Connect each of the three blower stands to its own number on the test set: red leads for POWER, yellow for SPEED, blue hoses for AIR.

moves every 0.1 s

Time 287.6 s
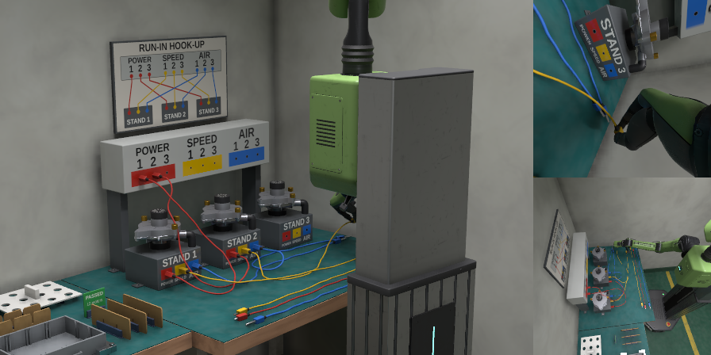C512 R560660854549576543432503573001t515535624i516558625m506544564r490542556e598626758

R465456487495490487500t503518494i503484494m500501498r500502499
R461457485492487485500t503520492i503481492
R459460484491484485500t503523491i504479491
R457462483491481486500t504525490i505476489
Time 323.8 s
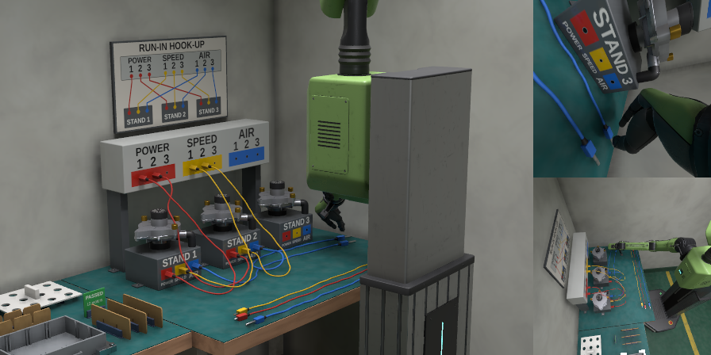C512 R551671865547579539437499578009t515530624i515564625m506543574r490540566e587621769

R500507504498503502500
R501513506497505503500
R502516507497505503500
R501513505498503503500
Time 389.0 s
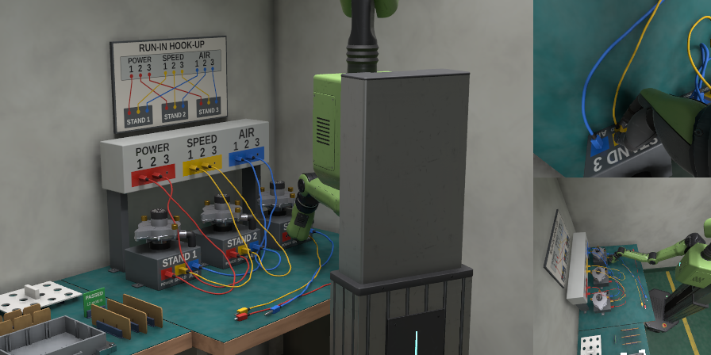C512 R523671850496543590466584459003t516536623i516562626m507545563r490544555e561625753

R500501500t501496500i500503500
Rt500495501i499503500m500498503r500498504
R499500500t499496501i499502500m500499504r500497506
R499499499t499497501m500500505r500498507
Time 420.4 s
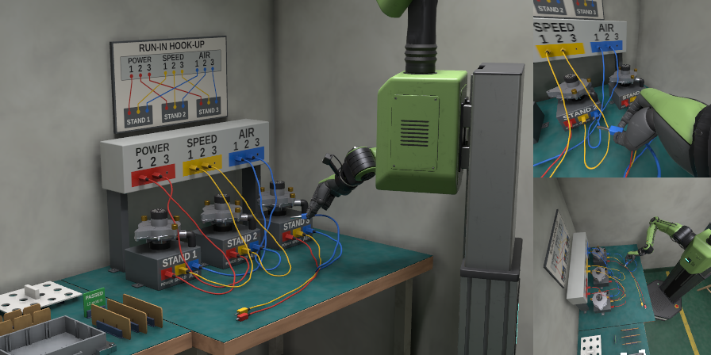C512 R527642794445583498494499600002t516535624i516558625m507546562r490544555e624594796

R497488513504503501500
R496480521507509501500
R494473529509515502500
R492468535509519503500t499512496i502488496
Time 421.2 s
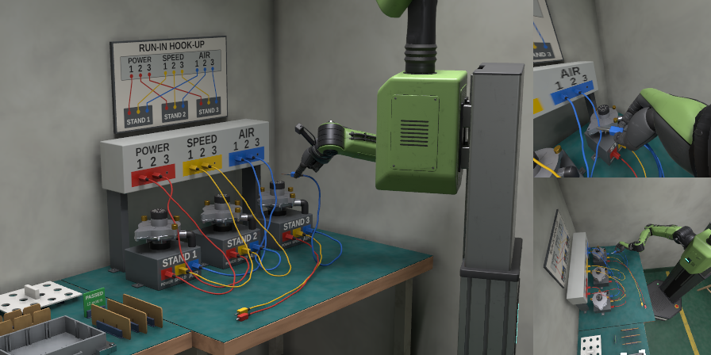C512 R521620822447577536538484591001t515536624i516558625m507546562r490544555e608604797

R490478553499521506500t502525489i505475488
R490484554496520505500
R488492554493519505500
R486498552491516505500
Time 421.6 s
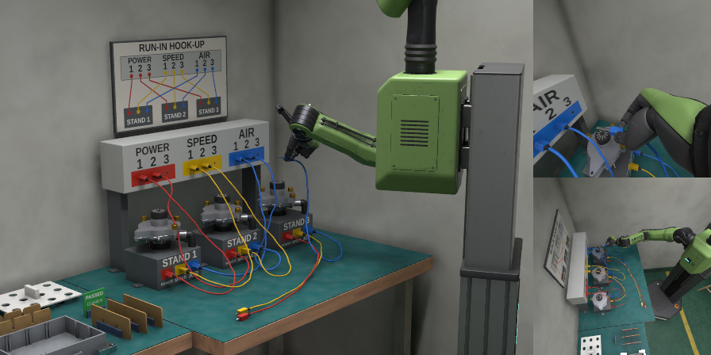C512 R514614848454576545567496575000t515536623i516558625m507546562r490544555e589607797

R483503548491510505500
R482505544493506505500
R482505536496501505500
R482504527499498505500
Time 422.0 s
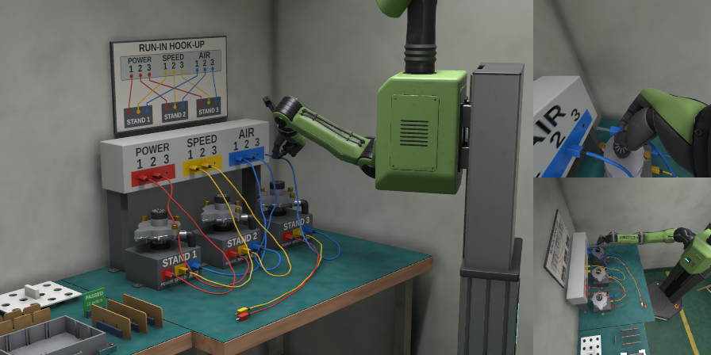C512 R505616865451578540571508570000t515536623i516558625m507546562r490544555e573606797

R486502519500498504500
R490501511500498502500
R495500505500499501500
Rt502518493i503482492
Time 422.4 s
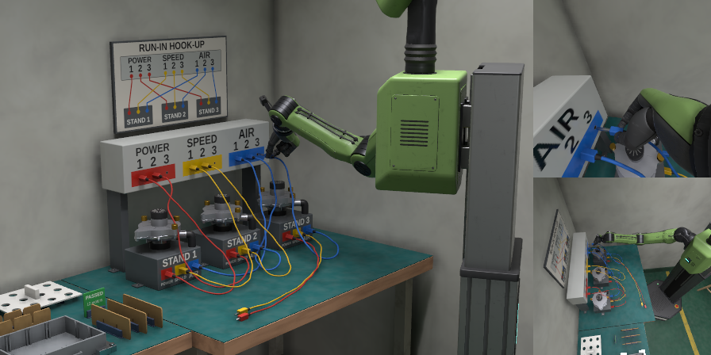C512 R501616869448576538569511571000t515536623i516558625m507546562r490544555e568604797

Rt501510497i502489496
hold
hold
R500500500
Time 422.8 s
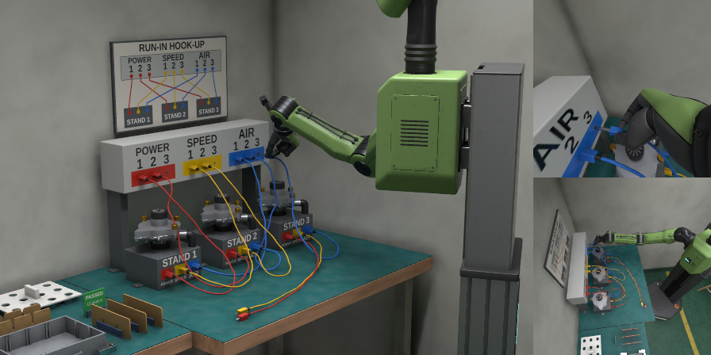C512 R501616869448576538569511571002t515535624i516558625m507546562r490544555e568604797

R500500501
R500500502500499499500
R498500503
R497500503499499500500
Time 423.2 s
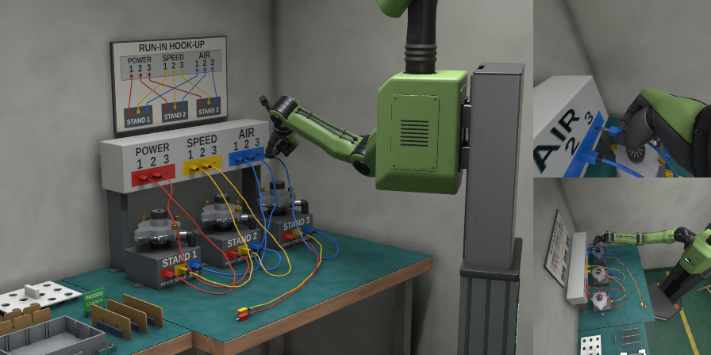C512 R501616871448577538568511572002t515535624i516558625m507546562r490544555e568604797

R496500503
R496500503499500501500
R497500503
hold
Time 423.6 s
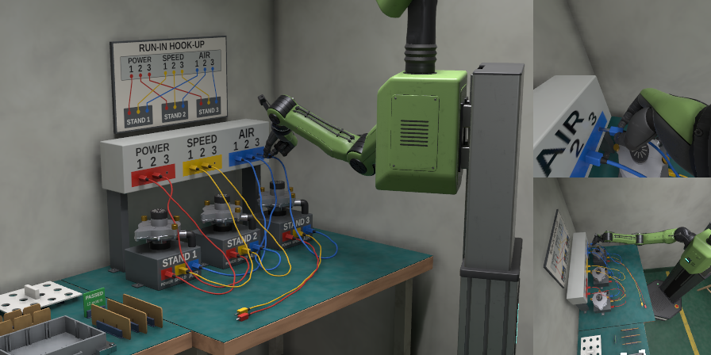C512 R500616872447577536568513572002t515535624i516558625m507546562r490544555e566603797

hold
hold
hold
R498499502499500501500t502512496
R495499505498500501500
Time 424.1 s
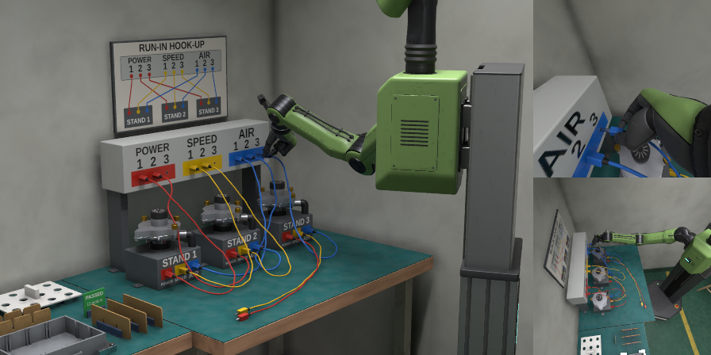C512 R499616873447577536568514572002t515535624i516558625m507546562r490544555e565603797

R493500505498500502500
R492500505499500502500t503514495i502487495
R493501506499500502500t504517494i503484494
R495501504t503520492i503481492
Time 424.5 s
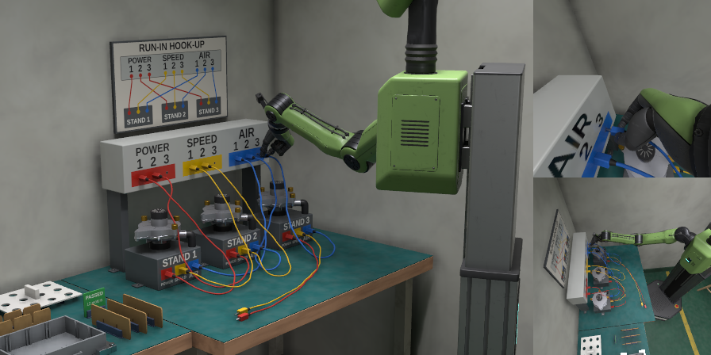C512 R497616874445577534568517571001t514536623i516558625m507546562r490544555e562601797

R497500502t505523491i504478491
Rt506525489i505475488
Rt506528488i506473487
hold
Rt504521492i504479491
R498501503501499500500t501507498i501492498
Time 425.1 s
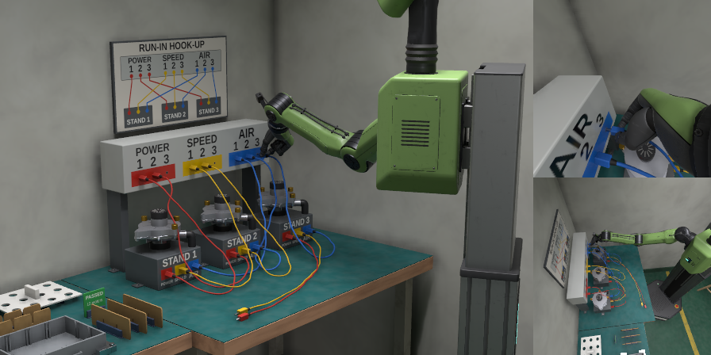C512 R497616874445576534568517571000t514537624i516558625m507546562r490544555e561601797

R499501503502498499500t500499500i500501500
R501501500502498498500t501498500i500502500
R504502497502499498500t501497500i500502500
R507502494502500498500
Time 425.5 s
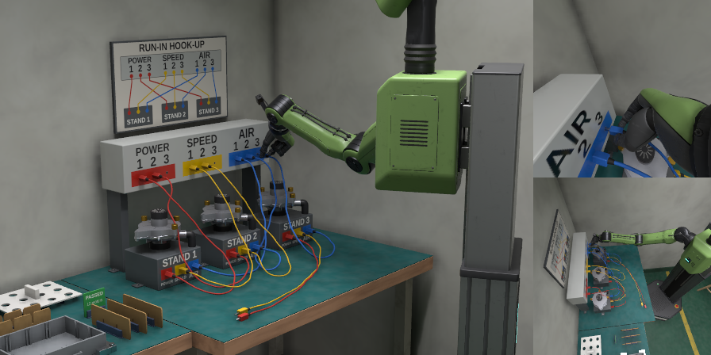C512 R498617873446577535567513573005t514533624i516561625m507546562r490544555e563602797

R509500493502500498500
R506499495
Rt500499500i500501500m500500502r500499502
Rm500500504r500499505
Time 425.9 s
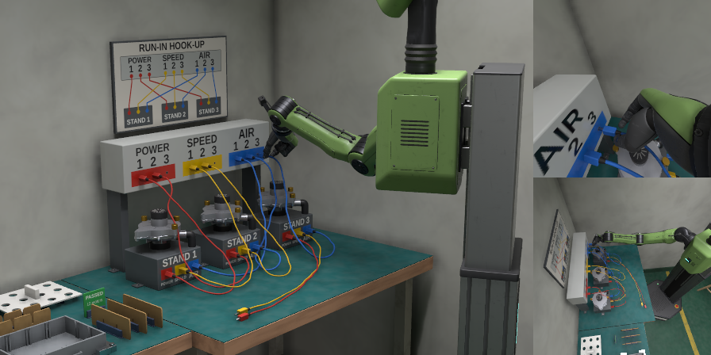C512 R500617872448577537567511573007t514532624i516562625m507546563r490543557e566603797

R499500499t501498500i500502500m500499505r500499505
R499500499t501503500i500496500m499498510r500497508
hold
R500500500i500495500
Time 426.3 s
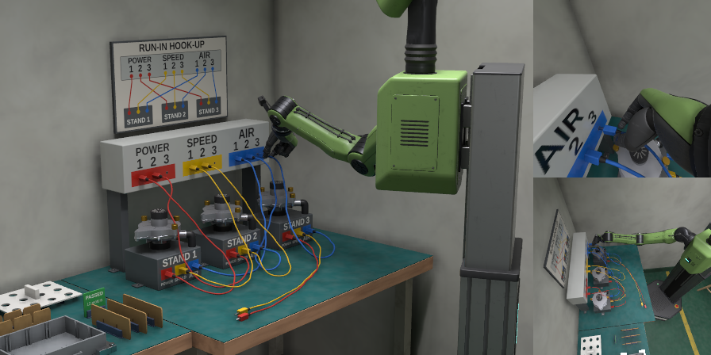C512 R500617872447577536567511573002t515534624i516559625m506543573r490540565e566603797

Rt500503501i501495500
Ri501495500
R499500501t500499500i501495500
R498500502t500506498i500494498
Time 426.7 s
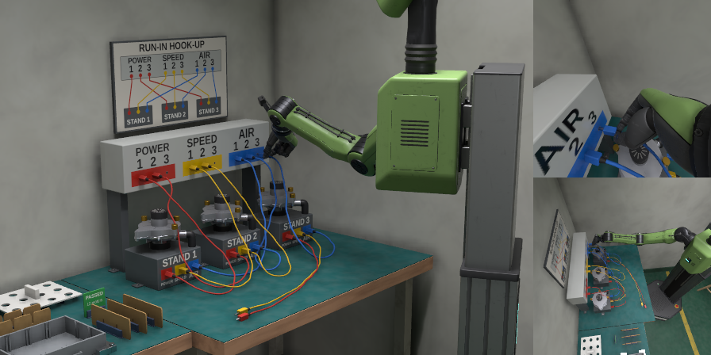C512 R500617872447577536567511573000t515534625i516555626m506543574r490540565e566603797

R495501503499500501500t502519493i503483493m500500498r500501498
R493501504499500502500t504531486i505473485m500500497r500500497
R492501505499500502500t504529488i505473486m500500497r500500497
R490501506499499502500t504527488m500500497r500500497
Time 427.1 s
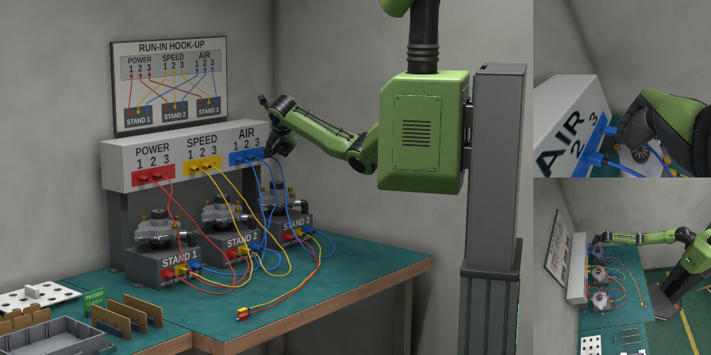C512 R499617873446577535568514572000t513537624i516554625m506544571r490540562e564602797

R489502507499499502500m500500497r500500497
R490503506t505529487i506472485m500500497r500500497
R492501504t505530486m500500497r500501498
R492502504500499501500t505531486i506470484m500500497r500501498
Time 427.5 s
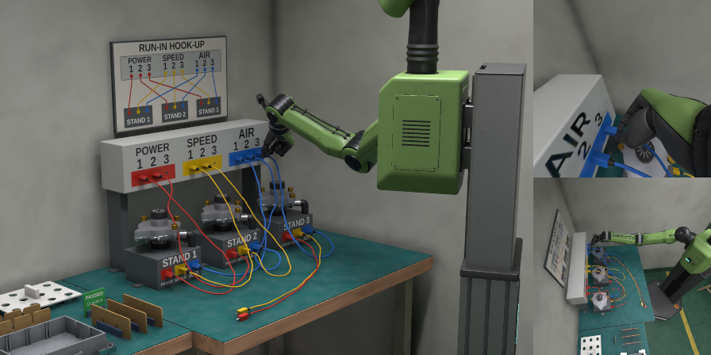C512 R497617874445577534567516572000t514538624i516554625m506544568r490540559e562601797

R491502505t505532485i506469483m500500497
R490502506500499501500t506533484i507468482m500501498r500501498
Rt506533483i507466481m500501498
R490503507t506534482i507465480r500501499
Rt507535482i508464479r500501499
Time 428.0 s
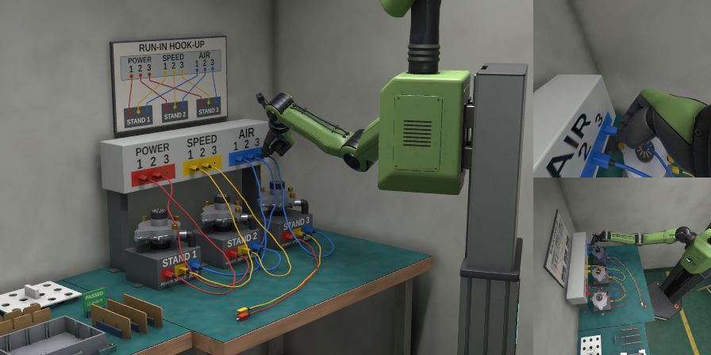C512 R497616874445577533567517572000t513538624i516554626m506545564r490542557e561600797

R490503506t507536481i508464478m500500499
R493502505
R496502503502498500500
R498502501503498499500
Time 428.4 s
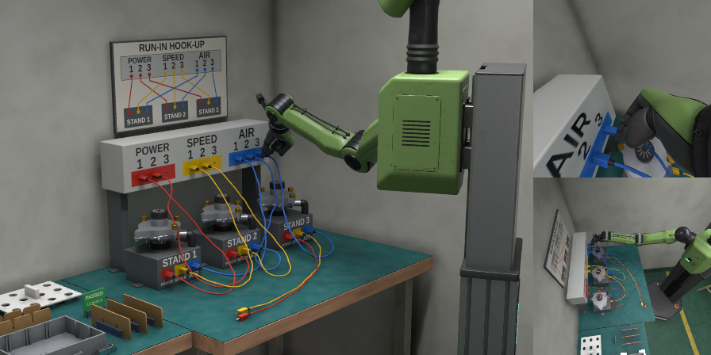C512 R497616874446577534567516572000t514538624i516554626m506545563r490543556e562601797

R500501500
hold
R499501501
R499501501500500500500
hold
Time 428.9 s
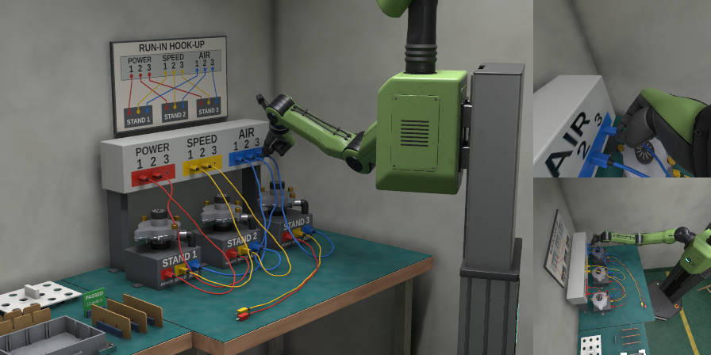C512 R498616874446576535567514573000t514538624i516553625m506545563r490543556e563602797

hold
Rt504531485i506470484
Rt504528487i505473486
Rt503522491i504480490m500500502r500499502
Rt502507497i501496497m500497504r500498506
Rt501495500i499508500m500499509r500498508
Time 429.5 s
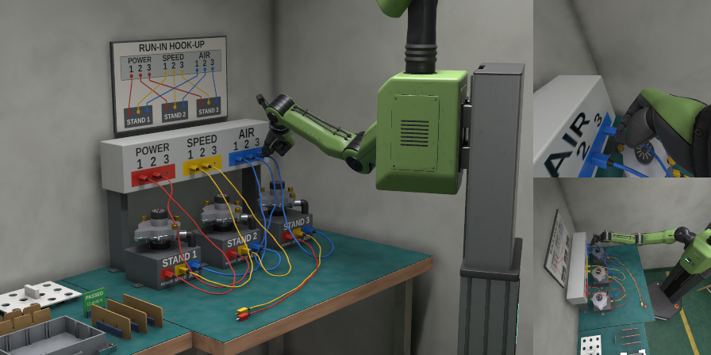C512 R498616874446576535567514573000t514537624i517553625m506545564r490542557e563602797

R499501500500499500500t501493500i499510500r500498507
Rt500493500i498511500r500499504
Rt500496500i499506500m500500502r500500502
Rt500499500i500501500m500500502
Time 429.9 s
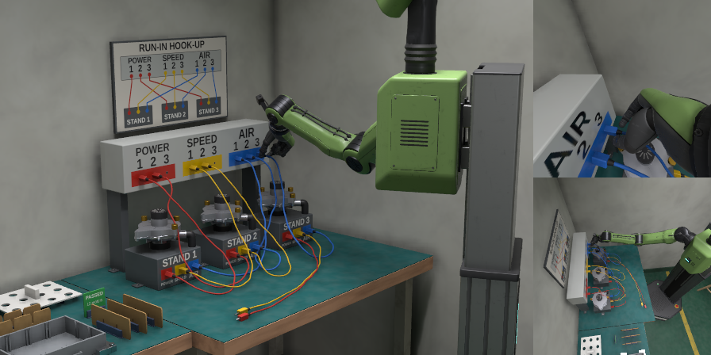C512 R497617874446577535567514573009t515530624i515564625m506544573r490540566e563602797

Rt500501500
R503495498501500499500
R507490495501501499500
R511486488501502498500
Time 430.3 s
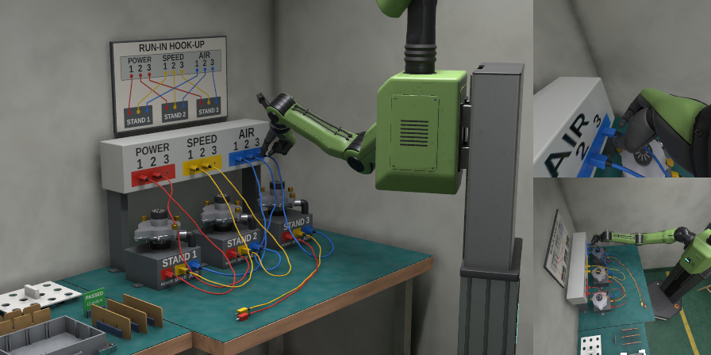C512 R499615873447577536567513573008t515530624i516563625m506544574r490540566e565602797

R513483480501502496500
R513484469503499495500
R512489460505496494500
R510496453508490494500
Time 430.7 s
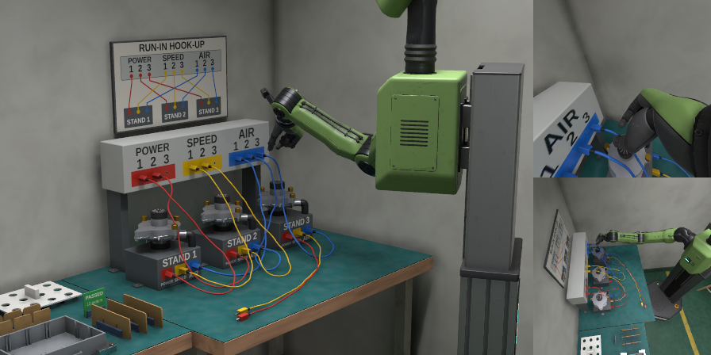C512 R505609860452578539567504574008t515531624i516563625m506544574r490540566e572605798

R508501448510485493500
R506508445510481493500
R504514444509478494500
R502521445506477495500
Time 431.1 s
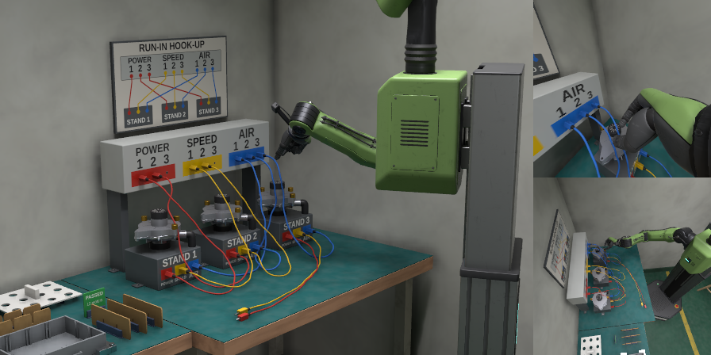C512 R509611837448577538544486589008t515531624i516563625m506544574r490540566e590609796

R501525447504476496500
R500529449502476497500
R500531450499476497500
R500534451497476498500
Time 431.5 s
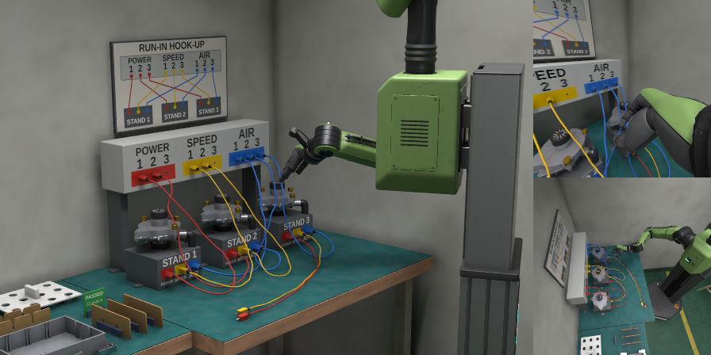C512 R510623815442578521510481598008t515531624i516563625m506544574r490540566e607609794

R501536453496477498500
R502536455494478499500
R502535458493481501500
R502532464493486501500
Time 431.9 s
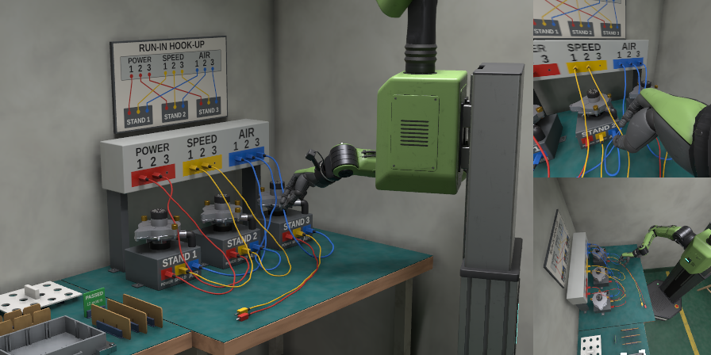C512 R511637795440580496479488597008t515531624i516563625m506544574r490540566e618610788

R502527472494490501500
R501520480495494501500
R501513486496497501500
R501507493
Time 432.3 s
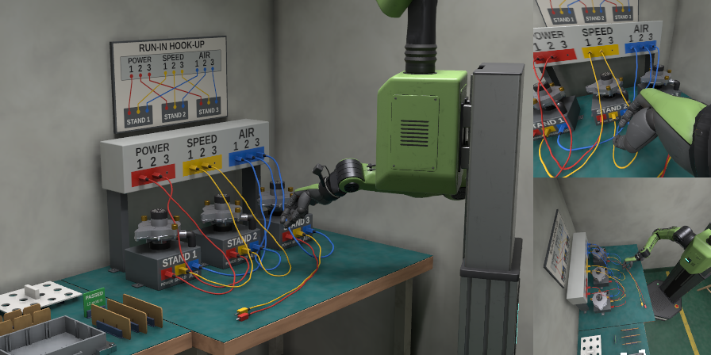C512 R511646786439578485469495595008t515531624i516563625m506544574r490540566e622616779

hold
R501501499
hold
hold
hold
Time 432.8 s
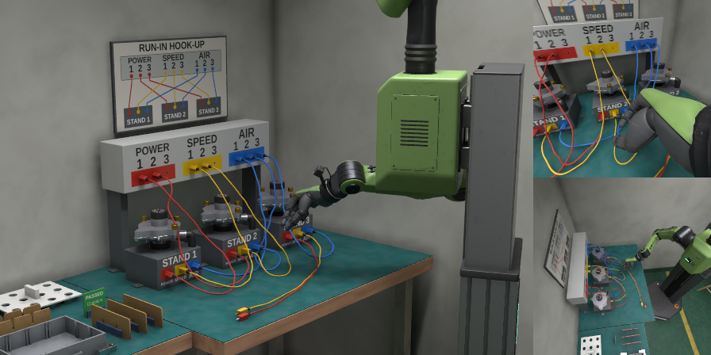C512 R512647785440578484469495595008t515531624i516563625m506544574r490540566e622617779

R500498500
R500494500e500495500
R500488500e500489499
R500482500e500483499
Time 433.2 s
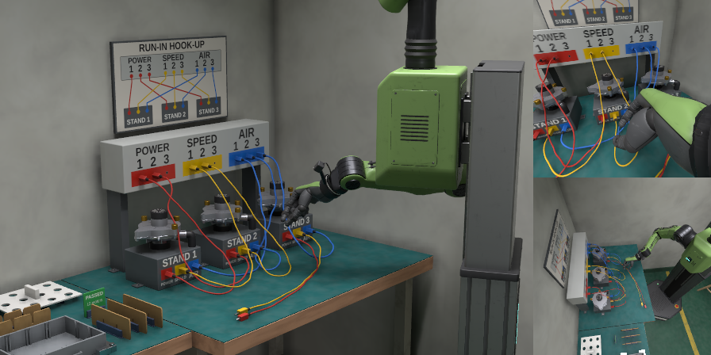C512 R512643785440578484469495595008t515531624i516563625m506544574r490540566e622614779

R499477500e500479501
R499473500e499476503
R500474500e500476503
R500478500e500478501
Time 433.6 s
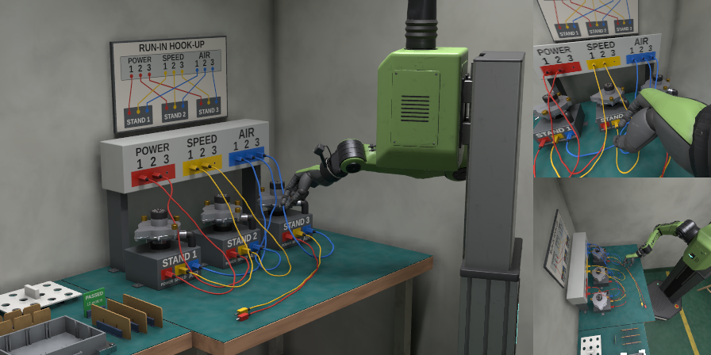C512 R512633785439578484469495595008t515531624i516563625m506544574r490540566e622603780

R500478500e500479500
R500478500e500479500
R499478500e500478500
R499478500e500478500
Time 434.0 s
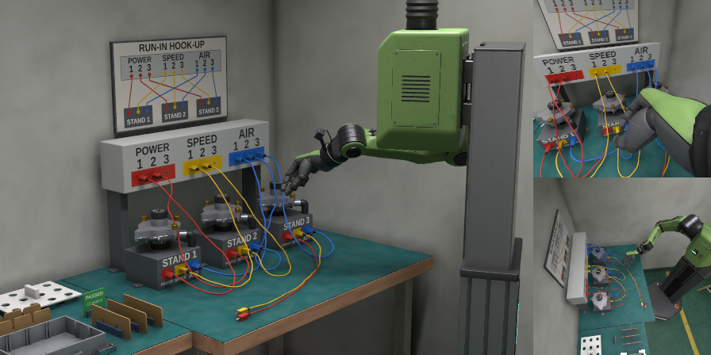C512 R512622785439578484469495595008t515531624i516563625m506544574r490540566e622594780

R500477500e500478501
R500478500e500478501
R500478500e500479500
R500479500e500479499
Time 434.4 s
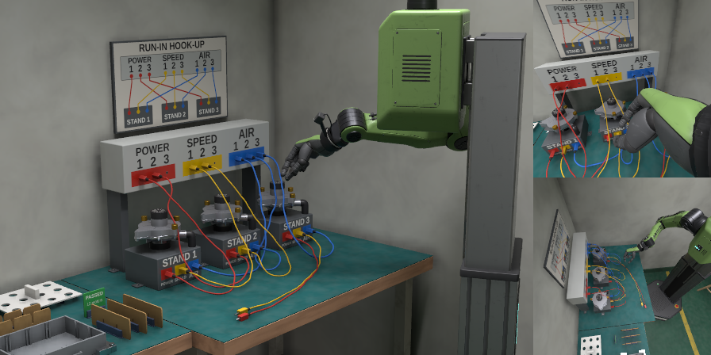C512 R512612785439578484469495595008t515531624i516563625m506544574r490540566e622584780

R499483500e500481497
R499490500e500488496
R500495500
hold
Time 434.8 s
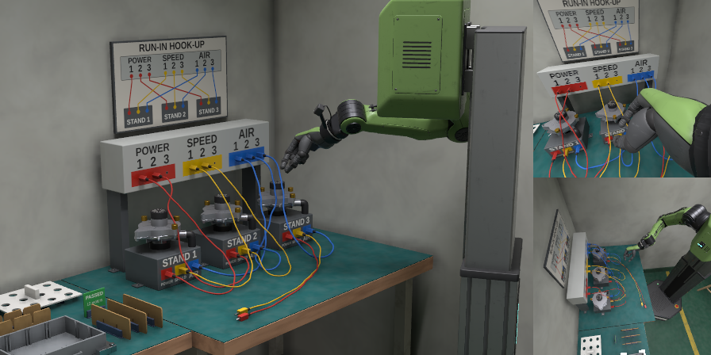C512 R512608785440578484469495595008t515531624i516563625m506544574r490540566e622578779

hold
hold
hold
B500500503
B500500511
